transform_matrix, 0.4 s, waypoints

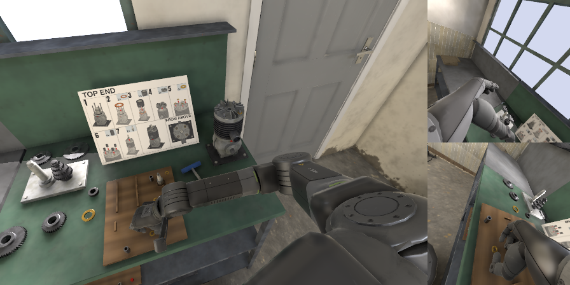R 373 -18 822, 0 0 -100, 63 77 0, 14, tips 17 27 106, 18 67 108, 6 43 74, -10 40 66, -21 39 59. L 281 353 1432, 71 -55 -43, -63 -78 -3, 96, tips 15 12 123, 21 -106 124, 4 -106 125, -13 -107 122, -28 -104 102. Base. Head -34 45. Camera 57 -43 1474, 58 -39 -71, -55 -83 0
right matrix: -0.774 0.633 0.001 0.373 0.633 0.774 -0.001 -0.018 -0.001 0.000 -1.000 0.822; gripper: 0.014; thumb: 0.017 0.027 0.106; index: 0.018 0.067 0.108; middle: 0.006 0.043 0.074; ring: -0.010 0.040 0.066; little: -0.021 0.039 0.059
left matrix: 0.321 -0.625 0.711 0.281 -0.294 -0.780 -0.553 0.353 0.900 -0.032 -0.434 1.432; gripper: 0.096; thumb: 0.015 0.012 0.123; index: 0.021 -0.106 0.124; middle: 0.004 -0.106 0.125; ring: -0.013 -0.107 0.122; little: -0.028 -0.104 0.102
base: 0.000 0.000 0.000
head: -0.587 0.791

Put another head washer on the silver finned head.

right matrix: -0.774 0.633 0.001 0.373 0.633 0.774 -0.001 -0.019 -0.001 0.000 -1.000 0.802; index: 0.018 0.067 0.107; ring: -0.010 0.040 0.065; little: -0.021 0.039 0.060
left matrix: 0.321 -0.625 0.711 0.281 -0.294 -0.780 -0.553 0.353 0.900 -0.032 -0.434 1.431
head: -0.586 0.791
